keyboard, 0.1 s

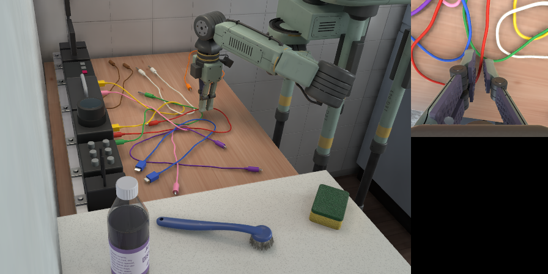R 42 669 1165, 0 100 0, -51 0 86, 10. Base. Camera 714, 4 56 83, 100 -7 0

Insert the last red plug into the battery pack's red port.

> a13 r9 s6 e1 z37
